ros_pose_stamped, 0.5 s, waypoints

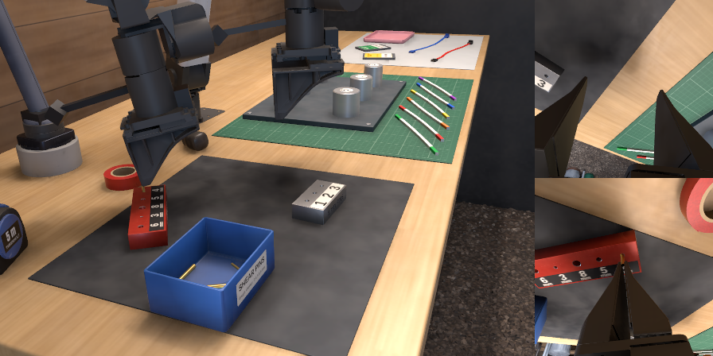R 257 -42 896, 14 9 -99, -64 77 -2, 3. L 364 158 960, 3 0 -100, -51 86 -1, 75. Camera 751 -533 1190, -47 78 -41, 87 50 -3
right_pose: {position: {x: 0.2569, y: -0.0419, z: 0.8956}, orientation: {x: -0.338, y: 0.937, z: 0.021, w: 0.081}}
right_gripper: {position: 0.0032}
left_pose: {position: {x: 0.3643, y: 0.1580, z: 0.9602}, orientation: {x: -0.264, y: 0.964, z: -0.003, w: 0.014}}
left_gripper: {position: 0.0750}

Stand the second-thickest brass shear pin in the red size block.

right_pose: {position: {x: 0.2566, y: -0.0423, z: 0.8931}, orientation: {x: -0.339, y: 0.938, z: 0.019, w: 0.077}}
right_gripper: {position: 0.0182}
left_pose: {position: {x: 0.3644, y: 0.1578, z: 0.9601}, orientation: {x: -0.264, y: 0.964, z: -0.003, w: 0.013}}
